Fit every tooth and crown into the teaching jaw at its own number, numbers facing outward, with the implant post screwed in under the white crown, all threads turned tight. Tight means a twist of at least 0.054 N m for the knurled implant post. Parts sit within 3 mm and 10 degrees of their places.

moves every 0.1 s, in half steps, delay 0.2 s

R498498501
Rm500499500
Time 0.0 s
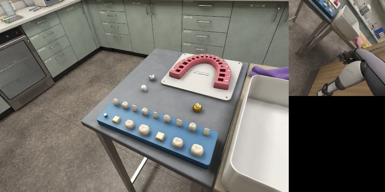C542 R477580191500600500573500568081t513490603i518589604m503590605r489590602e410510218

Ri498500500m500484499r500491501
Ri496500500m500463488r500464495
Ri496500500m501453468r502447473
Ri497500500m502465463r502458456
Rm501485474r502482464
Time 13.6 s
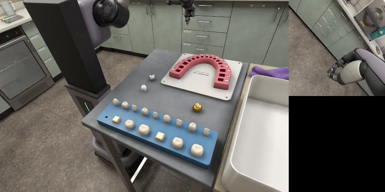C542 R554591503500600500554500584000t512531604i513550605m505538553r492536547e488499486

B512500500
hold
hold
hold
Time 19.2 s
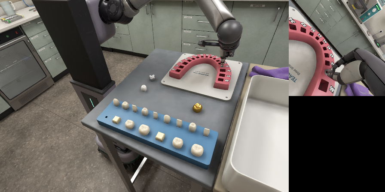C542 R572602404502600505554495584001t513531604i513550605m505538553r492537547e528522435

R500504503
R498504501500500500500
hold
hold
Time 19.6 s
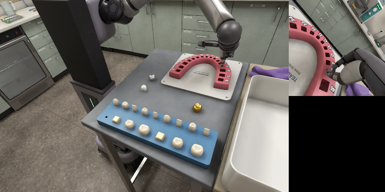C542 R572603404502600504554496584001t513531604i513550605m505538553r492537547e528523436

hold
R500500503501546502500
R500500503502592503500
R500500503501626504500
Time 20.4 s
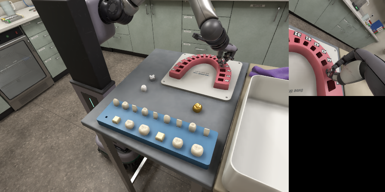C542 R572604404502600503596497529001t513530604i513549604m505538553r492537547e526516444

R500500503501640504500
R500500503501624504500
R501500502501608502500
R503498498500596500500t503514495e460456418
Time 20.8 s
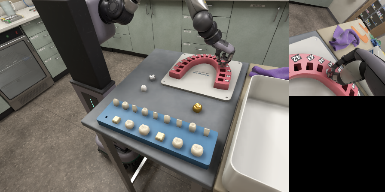C542 R572604404501600504587501451001t512530604i514549604m505538553r492537547e523510458

R503498498498604501500e482480432
R502498499501620504500e512512475
R501500502503632508500t505515495i501492498
R502500503505638507500t505516495i500494498
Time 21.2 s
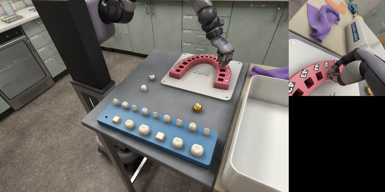C542 R572604404503600503544501410002t511528604i514547604m505538553r492537547e518504451

R502500503503640505500t506516495
R501500502503642505500t507516495e548576471
R501500502503642505500
R502500499503642505500
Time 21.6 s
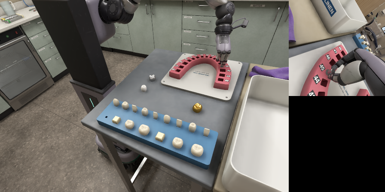C542 R572604404501600503466503406002t510529604i514548604m505538553r492537547e523510450

R502500499503642505500e533598435
R500500497502638503500i501491497
R500500497502604503500
R499500496501560502500
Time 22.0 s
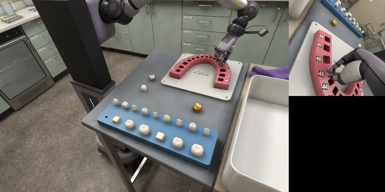C542 R572604405501600504408503461001t512530604i513549605m505538553r492537547e531524443

hold
hold
hold
hold
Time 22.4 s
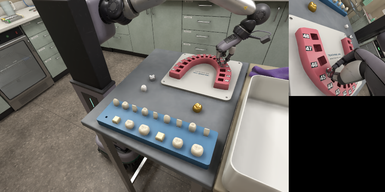C542 R572604405501600504400501496001t512530604i513550605m505538553r492537547e532533436

Rt503509497i501494498
R499498496t500501500i500499500
Rt500499500i500501500
R499498496499492498500t501498500i500502500
R499498498499456498500t501497500i500503500
R500498500498416497500t501497500i500503500e493448542
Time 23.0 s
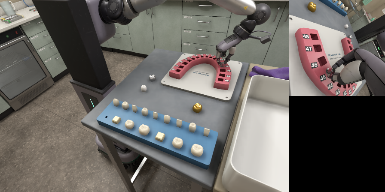C542 R572604405501600504400501496003t512529605i513551605m505538553r492537547e532533436

R497496502497384495500t500496500m500500501r500499501
R498496504497372495500m500501503r500499504
R497496502497368495500t500498500m500499506r500499504e465414551
R498496501498366497500i499501500m500497505r500499505
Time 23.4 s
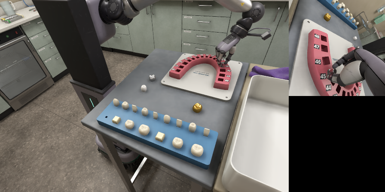C542 R572604404502600504408503460008t513525605i513554605m505538553r492536547e531526441

R498498501498366497500t500499500m500499505r500499504
R498498501498366497500m500500504r500499504e456436524
R497498502498368494500
R498498504498368494500
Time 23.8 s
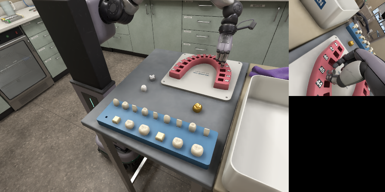C542 R572604404501600503462504407009t512524605i513555605m505536559r492535553e525513450

R498498504498368494500
R499498506499368496500
R499498506499368496500e504504502
R498500504499368496500e520522498
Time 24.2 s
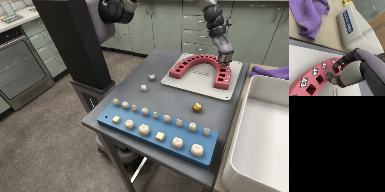C542 R572604404501600503538502407010t512523604i512556605m505536562r492534555e519505453

R497500502501368494500e529534485
R498500504501368494500
R500498503501368494500e533550453
R498498501500368493500
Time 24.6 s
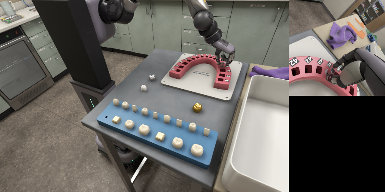C542 R572604404501600503592500460010t512523605i512556605m505536562r492534555e520507453

R497498500498368494500
R497498502498366494500
R497498502499366496500
R497498502499368496500
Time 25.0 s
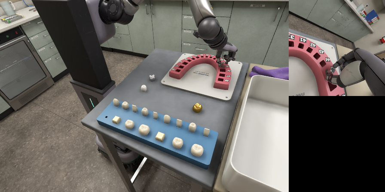C542 R572604404502600503594497535010t512523605i512556605m505536562r492534555e525514444

R497500502499368496500
R498500501499368496500e509570447
R498500501498368497500
R498498501498368497500
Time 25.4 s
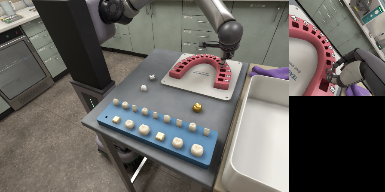C542 R572604404502600504542496591010t512523605i512556605m505536562r492534555e529525434

R498498501497370495500
R498496501498376494500
R498496501499412496500
hold
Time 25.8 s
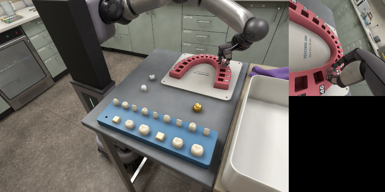C542 R572604404501600504467497594010t512523605i512556605m505536562r492534555e530537428

R498498501500484500500
hold
hold
R497498502
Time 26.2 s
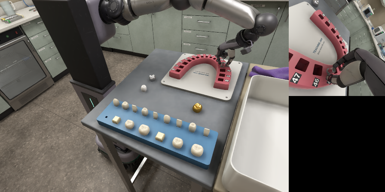C542 R572604404502600504434498575010t512523605i512556605m505536562r492534555e531541428

hold
hold
hold
hold
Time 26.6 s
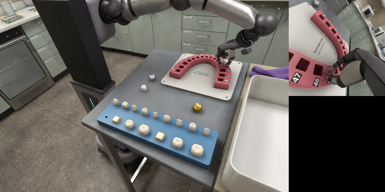C542 R572604404501600504433498575010t512523605i512556605m505536562r492534555e531542428

R497500507496500501500t500504500i500497500
R497504510492500503500t500505500i500496500
R497502510492500503500t500505500i500496500
Rt500505500i500496500
Rt500505500i500496500
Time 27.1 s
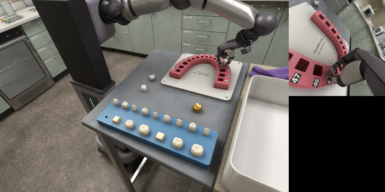C542 R572604405501600502433499575006t512526605i513553605m505536562r492534555e532541429

R497498500499506498500t500500499i500495500
R498498501499542498500t500502499i500499500
R497500502500584500500t501508498i501494498m500500499r500500499e491468494
R498500501500616500500t502514496i502489496m500500497r500500497
